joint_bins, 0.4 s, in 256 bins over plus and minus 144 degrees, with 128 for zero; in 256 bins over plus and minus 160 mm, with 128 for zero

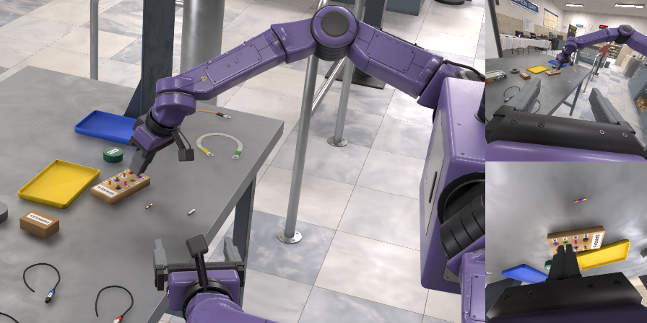R joints 111 13 42 64 88 63 -128, 702 -176 58, 39 -17 -90, 39 92 0, 4. L joints 126 94 44 109 13 -62 99, 481 279 197, 35 -93 -7, -93 -36 1, 94. Torso joints 720. Camera 285 1258 894, 12 -87 -48, -98 -18 9

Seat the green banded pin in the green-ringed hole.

128 128 128 128 128 128 128 0 128 128 128 128 128 128 128 255 128
